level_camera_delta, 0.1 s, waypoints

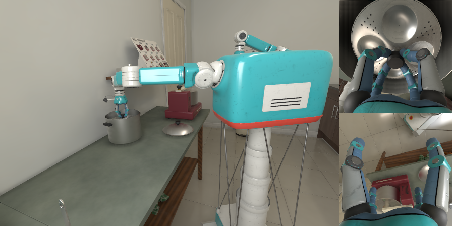R 462 84 1178, 0 100 0, -99 0 -13, 126, tips 0 -73 123, 72 0 123, 0 72 123, -72 0 123. L -313 309 1018, 0 100 -1, -90 1 45, 24, tips 0 19 123, 19 0 122, 0 -18 122, -19 0 122. Base. Camera 467, -1 29 96, 100 5 0

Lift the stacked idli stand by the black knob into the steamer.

R500500500500500500500 L500498500501500500485t498471480i468499478m493538470r540499467 B500500501
